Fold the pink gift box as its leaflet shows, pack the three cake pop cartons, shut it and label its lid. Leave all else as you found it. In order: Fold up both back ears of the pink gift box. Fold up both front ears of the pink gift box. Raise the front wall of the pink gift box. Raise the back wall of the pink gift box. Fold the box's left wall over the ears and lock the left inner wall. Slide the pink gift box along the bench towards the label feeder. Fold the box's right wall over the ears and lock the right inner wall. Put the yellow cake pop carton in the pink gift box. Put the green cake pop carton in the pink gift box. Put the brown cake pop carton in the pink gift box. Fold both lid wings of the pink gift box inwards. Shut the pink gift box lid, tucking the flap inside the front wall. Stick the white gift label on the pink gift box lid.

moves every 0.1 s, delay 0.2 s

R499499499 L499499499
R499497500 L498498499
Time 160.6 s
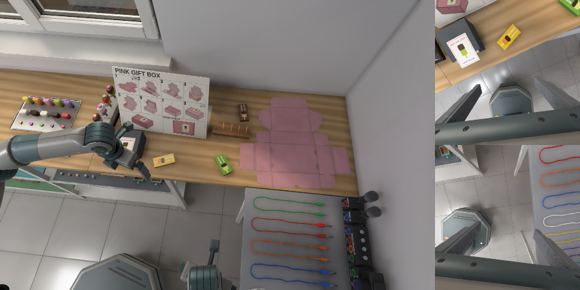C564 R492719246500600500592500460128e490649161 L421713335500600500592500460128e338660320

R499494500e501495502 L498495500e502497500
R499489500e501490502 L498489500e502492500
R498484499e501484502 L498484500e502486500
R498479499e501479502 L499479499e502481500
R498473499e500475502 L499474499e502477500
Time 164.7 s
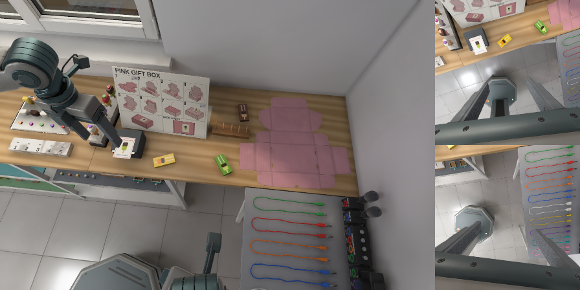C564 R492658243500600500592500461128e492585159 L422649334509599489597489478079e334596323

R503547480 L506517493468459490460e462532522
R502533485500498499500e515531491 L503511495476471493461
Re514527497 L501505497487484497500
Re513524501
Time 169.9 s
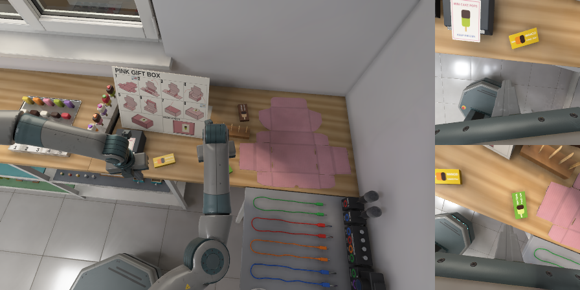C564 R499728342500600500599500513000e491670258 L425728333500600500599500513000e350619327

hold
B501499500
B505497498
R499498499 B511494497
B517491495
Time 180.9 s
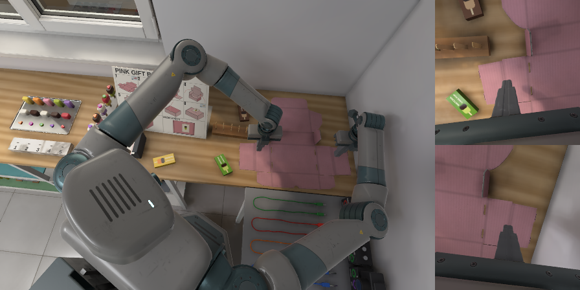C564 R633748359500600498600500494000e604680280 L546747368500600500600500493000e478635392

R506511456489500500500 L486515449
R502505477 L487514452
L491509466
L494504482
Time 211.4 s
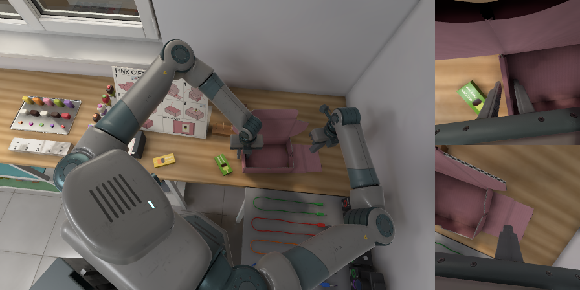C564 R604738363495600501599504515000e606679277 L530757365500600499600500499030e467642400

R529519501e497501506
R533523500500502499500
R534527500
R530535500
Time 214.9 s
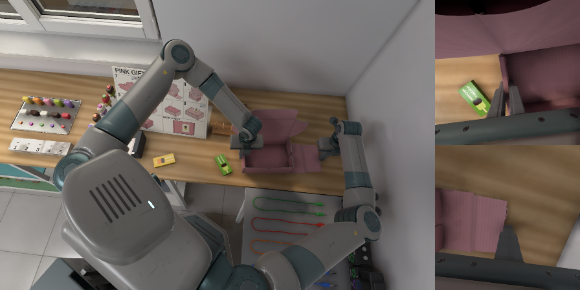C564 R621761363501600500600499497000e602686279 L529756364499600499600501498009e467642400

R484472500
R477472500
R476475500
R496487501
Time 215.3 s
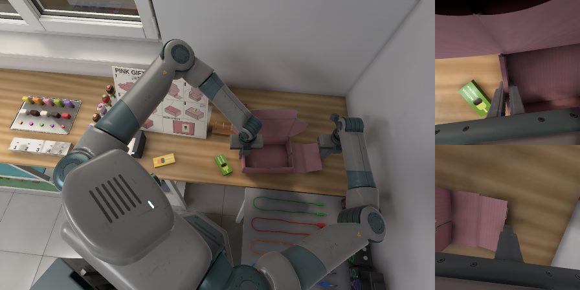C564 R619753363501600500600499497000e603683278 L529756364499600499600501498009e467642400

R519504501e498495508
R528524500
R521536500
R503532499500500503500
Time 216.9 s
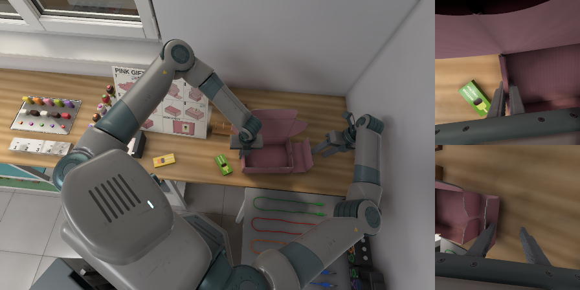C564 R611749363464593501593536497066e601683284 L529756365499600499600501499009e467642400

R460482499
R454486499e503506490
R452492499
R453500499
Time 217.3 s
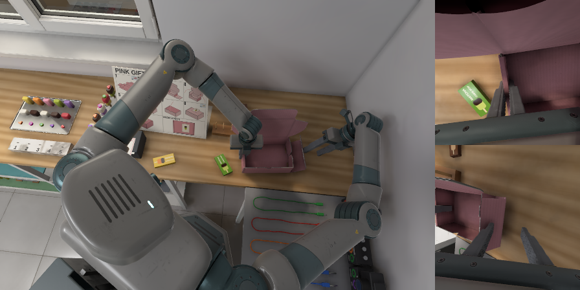C564 R602743363458591501591542497066e602683282 L529756365499600500600501499009e468642400

R455506500500500501496
R460510500
R465512500500500501496
R476512500500500498500
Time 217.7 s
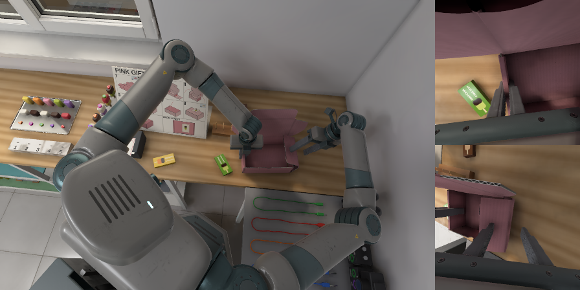C564 R586742364458591501591542497062e602687279 L529756365500600500600500499009e468642399

R486511500500500494500 L499502499500501500521
R494510500500500490500 L499500499
R497509500500500488493 L499498499
R499511499500500487500
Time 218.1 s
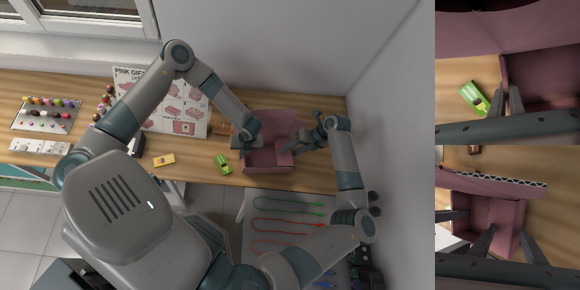C564 R577746364460592501592540497058e601690278 L529756365500600500600500499017e468642399

R502513499500500486491 L499494500
R504513499500500485500 L499480500e496486501
R505512500500500485489 L499463500e493475501
R506510500500500485500 L499450499e491465500
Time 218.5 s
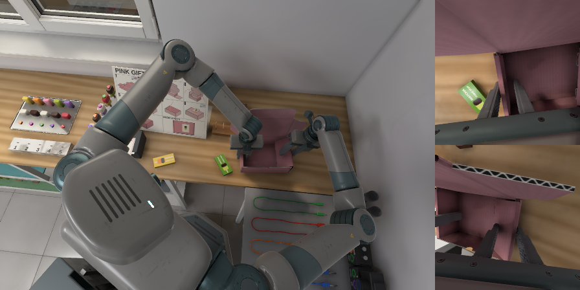C564 R577749364474596501596526497042e600691278 L529756364499600500600501498030e468642399

R506510500500500485489 L499448499500501499500
R507508499500500486500 L502461497503509499500
R507507499500500488490 L504478497506517498500
R508505499500500489490 L507492495508523497500
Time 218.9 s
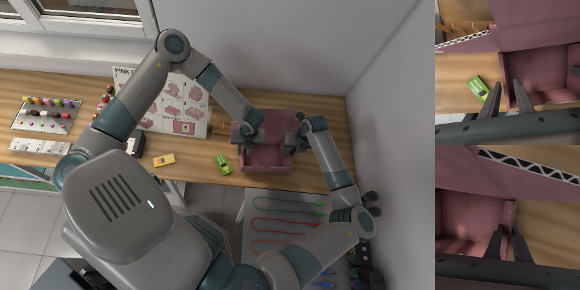C564 R579753364491600500600509497021e600690280 L530742364500600500600500498030e465632400

R508505499500500491500 L509496495509526496470
R507504499500500494493 L509497495509527496500e512493491
L508497495510527497500e511490491
R503502499499500497503 L506497496508522497500
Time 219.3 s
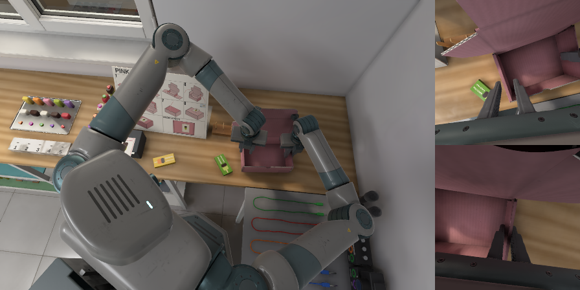C564 R582754364504600500600496497014e599690281 L532736363505600507597497475028e466627397

L504498497
R501502499
hold
hold
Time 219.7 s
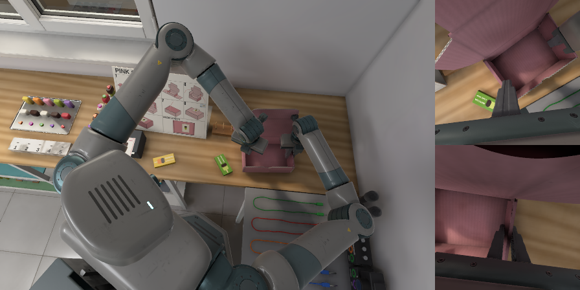C564 R583755364506600500600494497015e599690282 L534736362511598514587498450000e469624395

R499499499500500500500
hold
hold
hold
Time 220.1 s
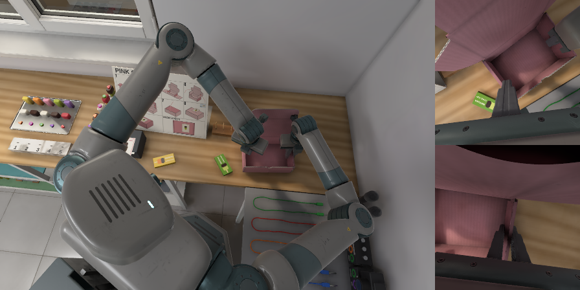C564 R583755364507600499600493497015e599690282 L534736362512598515586497449000e469624395

hold
R498499500 L501498498502507499500
L504497497505514498500
L507497495507521497500
L508496494508524497500
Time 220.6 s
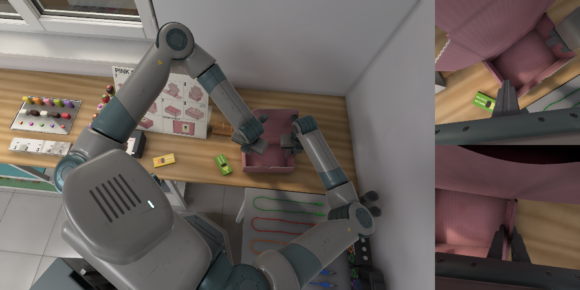C564 R583755364506600499600494497015e599690282 L535736362512598515585497448000e469624395

L509496493509526496500e506494494
L509496494509527496500e505492494
L508496493510527496500
L508496493510527496500
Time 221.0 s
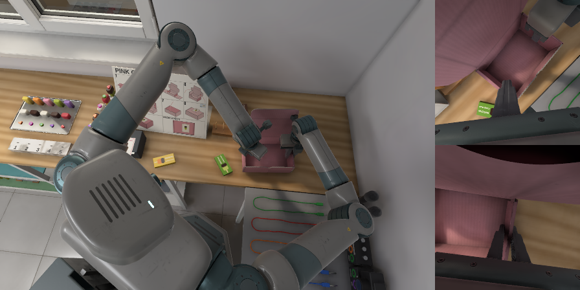C564 R583755364506600499600494497015e599690282 L538735360520596519569500427000e471622393

L509496492509527496500
L509496493509526496500
L508495493509526496500
L508495492509526496500e501496498
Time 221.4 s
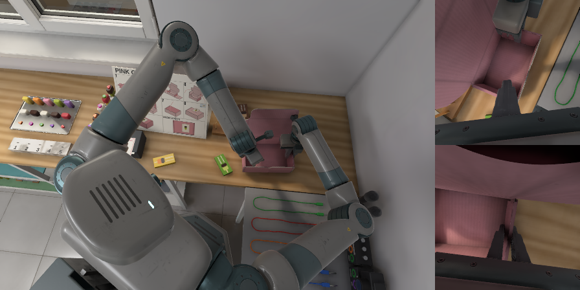C564 R583755364506600499600494497015e599690282 L541734357531592521542507409000e473619391

L508495492509527496500e500495498
R498500499500500499493 L508496492509525496500e500496499
R498500499500500499493 L505497494506518497500
R499500499500500499494
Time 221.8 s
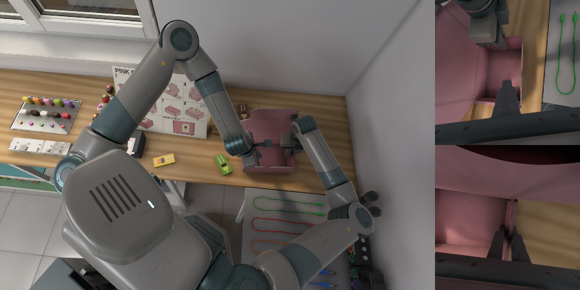C564 R583755364506600499600494497015e599690282 L544732355542588520513516402000e473618390

R499500500500500498495
R500501500500500497495
R500501499500500497495
R500501499500500496495
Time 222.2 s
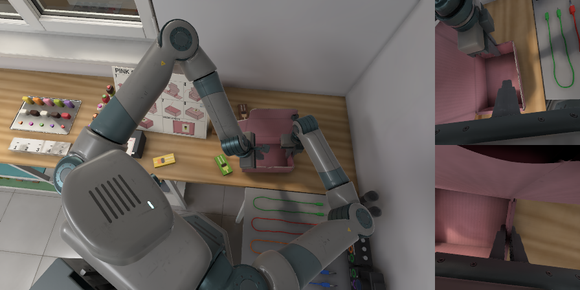C564 R582755364504600500600496497009e599690282 L546732353548586517497521402000e473617390

hold
hold
hold
hold
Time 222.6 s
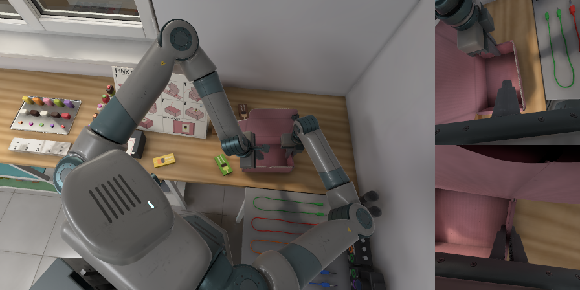C564 R582755364504600500600496497009e599690281 L546732353547586517498521402000e473617390

L518501500505502496500
L537502500509503491500
L551503500512504487500e529526487
L555502500513505486500e529529486
L555501499513505486500e528531486
L554503499512505486500e526535487
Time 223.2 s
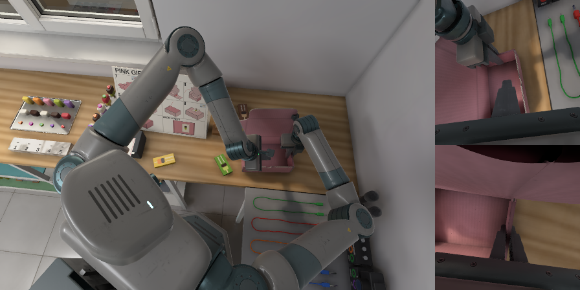C564 R582755364504600500600496497009e599690281 L556733353555581522497528404000e478622388

L549513499509503490500e521547491
L542524500e512557498
L527529500e503558504
L513526501e499546506
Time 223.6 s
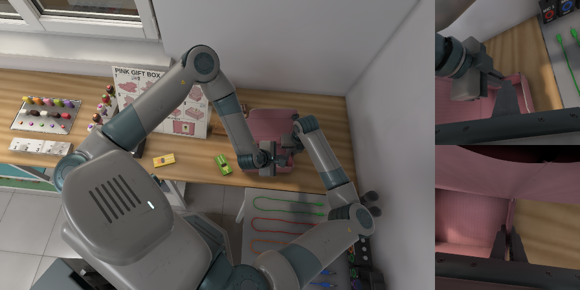C564 R582755364504600500600496497009e599690282 L574734353567568529497541409000e487633383

R501503500 L502520500e497531504
R501502499 L499517500500500499500e499522501
R501504499500500495500 L498519500e501516499
R501505499 L498522500
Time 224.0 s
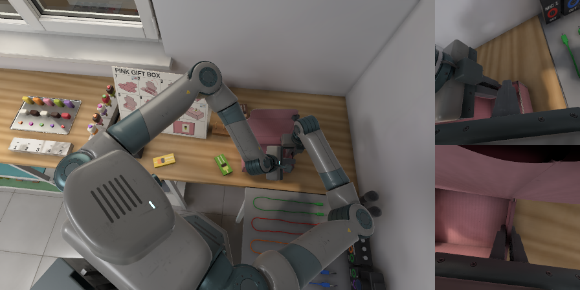C564 R582755364503600500600497497009e599690281 L582742353569566530498543410000e488648384

R501507499 L498525500
R502508499 L498528500
L498531500
R502509499500500496507 L498533500
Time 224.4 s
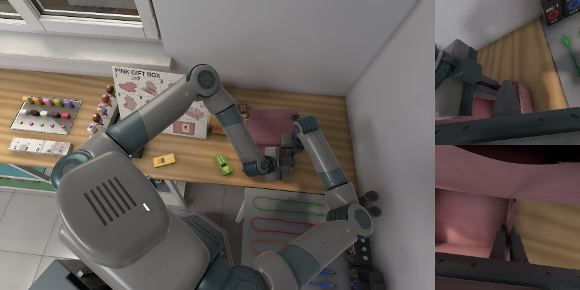C564 R582756364504600500600496497009e599690282 L582742353572563531500544410000e488651384

R501501501500500500500 L502501501500500501510e500499500
L503498501500500501505e500496500
Le502496498
R500498501500500499500
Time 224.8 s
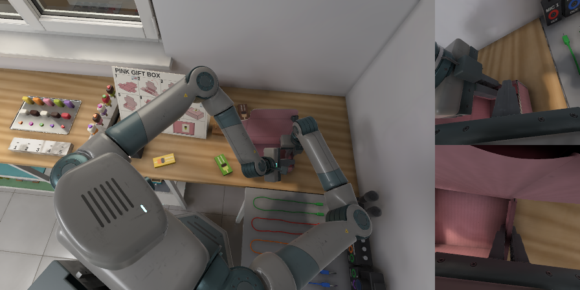C564 R582756364504600500600496497011e599691281 L581742353573561532501545411005e487653385

hold
R497500498500501498490 L498506497499501502500
R496502497500500495500 L496519496497501505500
R496504497500500494507 L495526495497501506500
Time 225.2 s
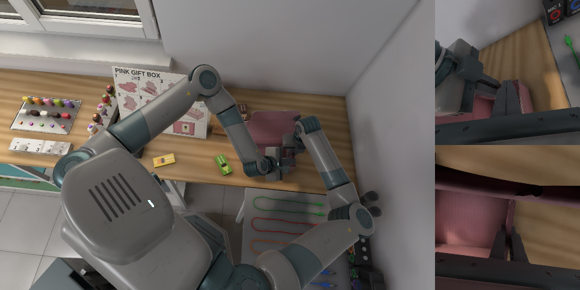C564 R584756364502600500600498497010e599690281 L582742353572562531501545410000e488652384

L495527496497501506500
R496504498500501494500
R496504498500501497505 L495526496
hold
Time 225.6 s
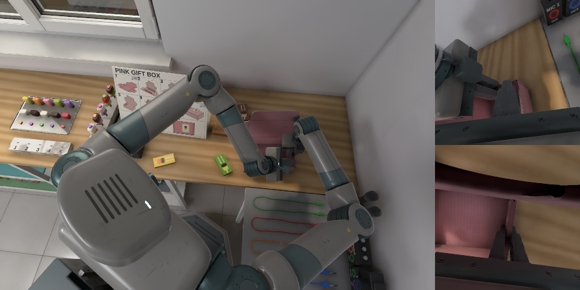C564 R584756364506600500600494498011e599690281 L583743353572563530500544410000e487653384

hold
R496504498500501498510
R496504498500501498504
R496503498500501499500
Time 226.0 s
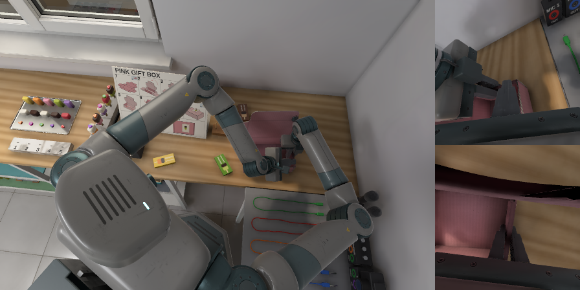C564 R584756364506600500600494498011e599690282 L582743353572562530500544410000e487654385

R498500499500500501500
R497498499500500504500
R497496499500500505500
R497495499500500505514 L495521496e506500494
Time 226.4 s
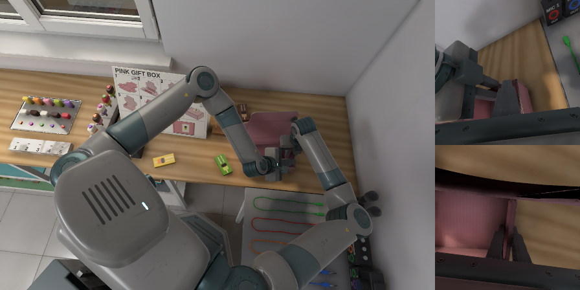C564 R583757364507600500600493497017e599690282 L582743353572562530500544410000e487654385

L495512496e506491495
L494500496
L492486497
L491478497
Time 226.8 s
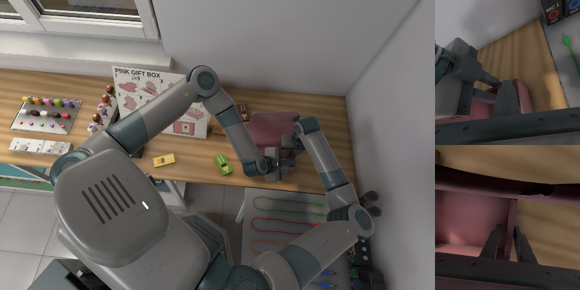C564 R582756363501600500600499498030e599690281 L582743353572563530500543410000e487653384

L493477499
hold
hold
hold
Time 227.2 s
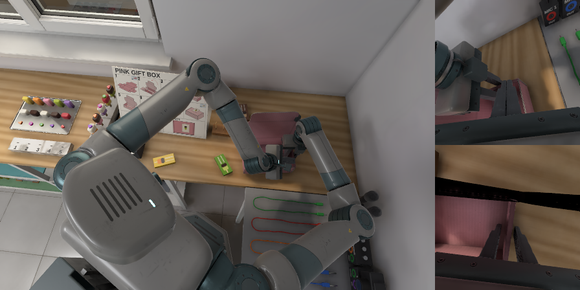C564 R583756364501600500600499498030e599690280 L580738352569567529497542409000e487646385

hold
hold
hold
hold
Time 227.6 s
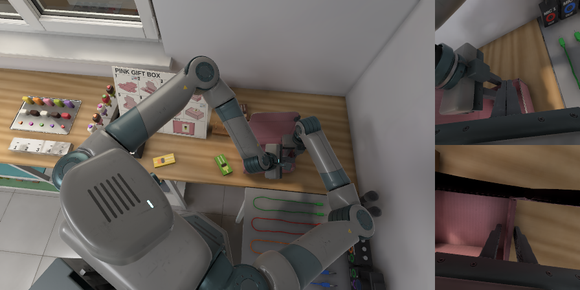C564 R583756364501600500600499497030e599690280 L580737352568567528497542409000e486645385

R498500500
hold
hold
hold
hold
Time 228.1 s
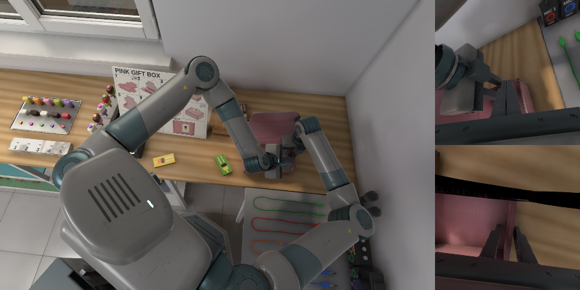C564 R582756364501600500600499497030e599690281 L580737352568567528497542409000e486645385

R498496500e499496501 L499496499e502496499
R499489500e499490501 L499490499e502489499
R499481500e499482501 L499481500e501481499
R499473499e499476501 L498473500e500476500
R498466499e500471502 L498466499e499471501
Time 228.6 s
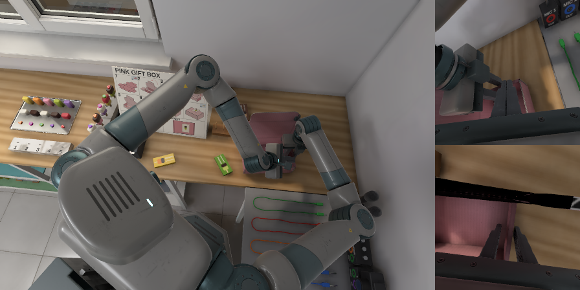C564 R582754364501600500600499498030e599689281 L580735352568567528497542409000e487643385

R498467499e500472502 L498467499e499471501
R499472500e499475502 L499472500e500475500
R499476499e499477502 L499476500e500477500
R499477500e498478502 L499478500e500479500
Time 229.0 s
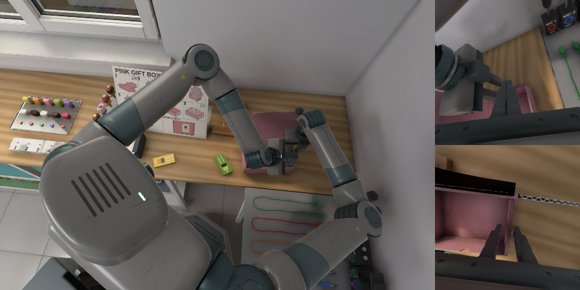C564 R582744364501600500600499498030e600680281 L580725352568567529497542409000e486633385

R499476500e499476502 L498476500e500478500
R499475500e499476502 L498475500e500478500
R498475499e499477502 L498475499e500478500
R498476499e499478501 L498476499e500479500
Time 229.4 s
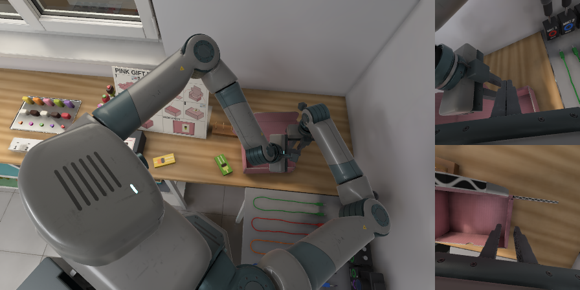C564 R582736364501600500600499498030e599672281 L580717352568567529497542409000e487625385

R499478499e498478501 L499477499e500480500
R499482500e497479501 L499482500e501482500
R499488500e497486502 L499489500e501489500
Re498493502 L498495500e501496500
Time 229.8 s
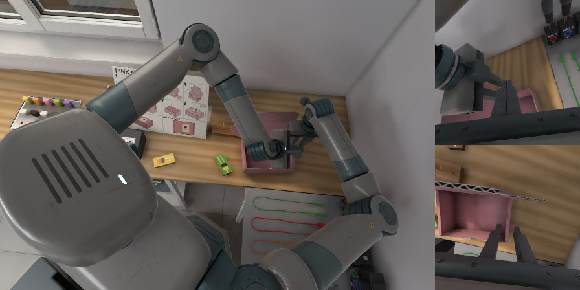C564 R582728364501600500600499497030e600664281 L580709352568567529497542409000e486617385

hold
hold
L476502499498498503500
L452506498495496506540
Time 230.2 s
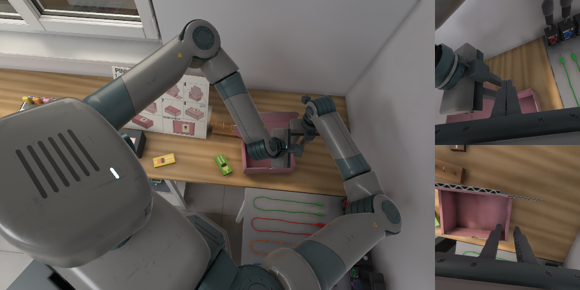C564 R582726364501600500600499497030e599660281 L580708352568567529497542409000e487614385

L434509497493494509540e476494520
L428510497493493509540e475494520
L428511497493493510534e475495519
L428512496493493510500e473498520
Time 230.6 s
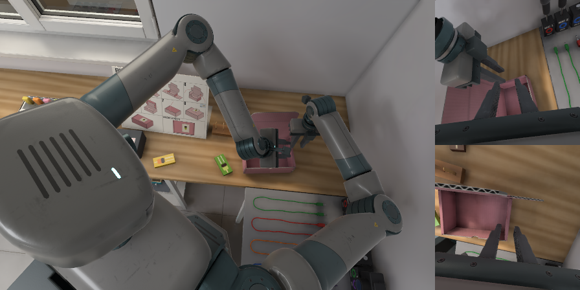C564 R582726364501600500600499497030e599660281 L565710352562573528498537407045e482614389

L428513497492494510500e471499519
R496500497500500500540 L428514498492494510500
R484503486500497500500 L428515500493493510500
R469507474500494500500 L428516501493493510500
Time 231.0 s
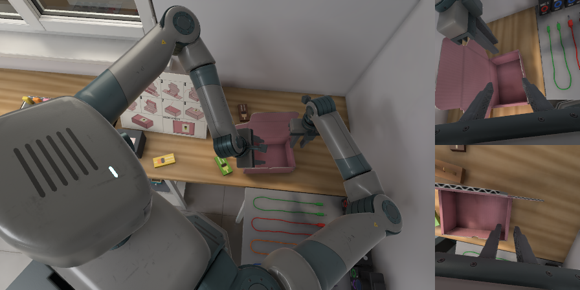C564 R582726364501600500600499497030e599659280 L541714352551582526502529404070e474613396

R455509470500491500500 L429518502493494510500e464506519
R446508474500490500500 L430519504493494510500e454515522
R440505484500489500500 L431521506492494510500e443526522
R437504492500489500500 L431523508492493510500e432537522
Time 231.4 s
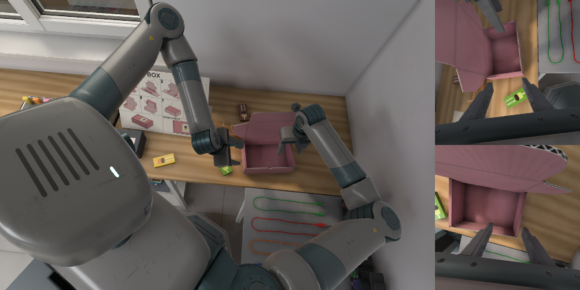C564 R572729356501600500600499505070e600663277 L517720353540589522506521403070e462616403

R436502498500490500500 L432524509493494510500e426540519
R435502499500490501500 L432524509493494509500e425535513
R436502499499490501500 L432524508493494509500e423531508
R437502499500489501500 L433523507493494509500e424525503
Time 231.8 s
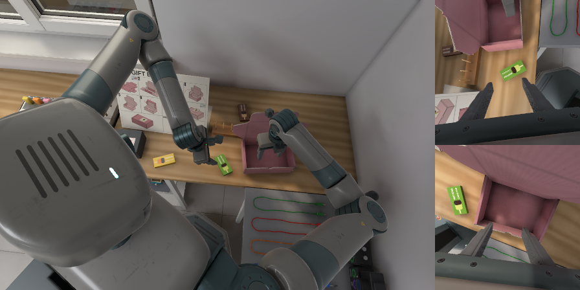C564 R551730354501600501599499517070e595668281 L494728357528595517511514402070e441626411

R437502499500489500500 L433522506493494510500e423524498
R437502499500489500500 L433522506493494510500e424519494
R438505499500490500500 L433521505493494510500e424517489
R441511499500490501500 L432521504493494509500e426512485
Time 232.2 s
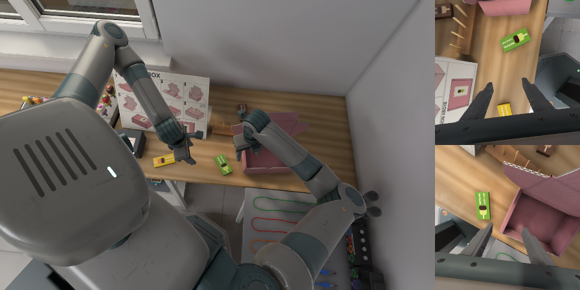C564 R529731355501600500596499529070e586672291 L471736360516598510517507402070e414636414

R454526499500493501500 L433520502494494509500e427510482
R469537499500495501500 L436519501494494509500e434508479
R485532498 L455513500
R494518498 L477506500498498504500
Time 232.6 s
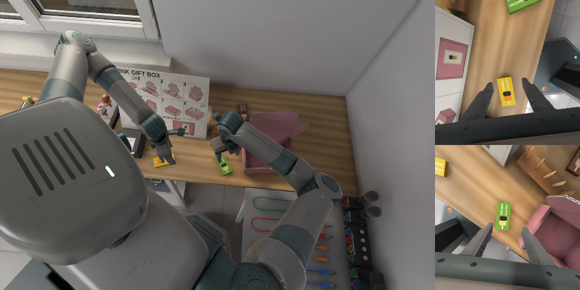C564 R510737356501600500592499539070e575677300 L448744362505600503523502403070e388641410

hold
R501501499
hold
hold
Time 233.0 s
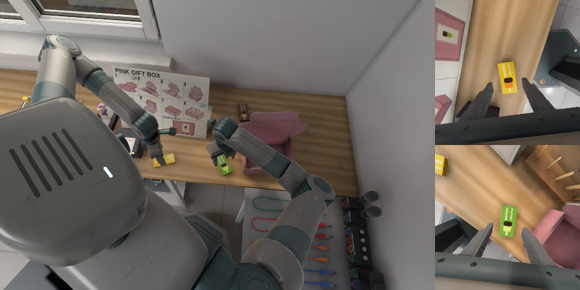C564 R508744356500600500591500541070e571681300 L439746363500600500526500403070e376643406

hold
hold
R502498498 L501499498
hold
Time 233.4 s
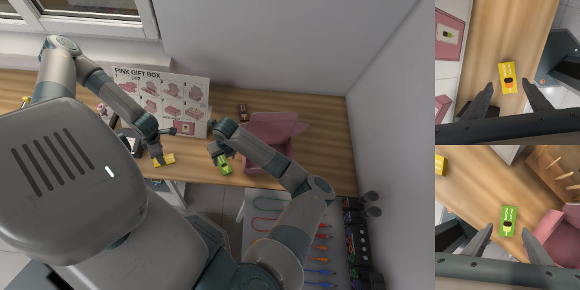C564 R508744356500600500591500541070e571681300 L439746363500600500526500403070e377642406

hold
hold
hold
R499518501500499500497 L500513498500500500497
R498536502500497500500 L501527497
